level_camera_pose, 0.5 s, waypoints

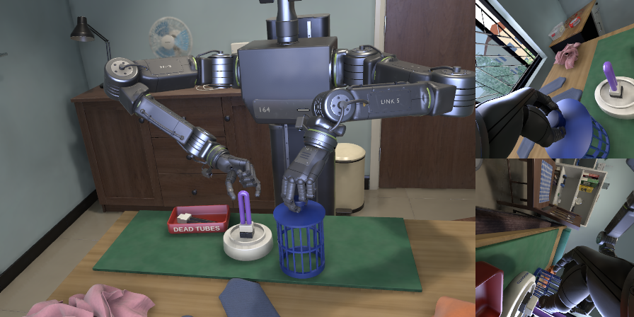R -27 488 925, 9 47 -88, 99 0 11, 30, tips 12 10 104, 13 68 105, 5 36 62, -9 34 55, -18 33 50. L 84 420 740, 0 100 0, 74 0 68, 16, tips 13 -26 104, 20 -55 105, 5 -54 104, -8 -34 52, -18 -33 47. Camera 1357, -4 39 92, 100 9 0
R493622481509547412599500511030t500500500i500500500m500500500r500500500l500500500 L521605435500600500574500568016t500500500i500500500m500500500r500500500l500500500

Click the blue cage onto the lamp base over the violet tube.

Rt500499500l499500499 L521589435500600500574500568001t501487496i498510497m500507498r500500497l500500498
